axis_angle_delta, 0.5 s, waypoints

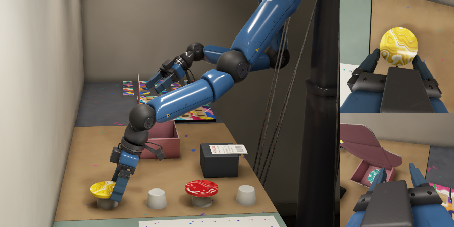R 493 -167 189, 78 35 -53, 41 -91 0, 66. L 647 431 48, 34 -1 -94, -3 -100 0, 94. Base. Camera 652 1876 717, -10 -95 -30, -99 11 0

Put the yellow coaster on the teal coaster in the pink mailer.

right position: 0.0 0.0 0.0; rotation: -0.37 0.89 -0.27 0.5
left position: 0.6 0.0 0.0; gripper: 8.3
base: 0.0 0.0 0.0
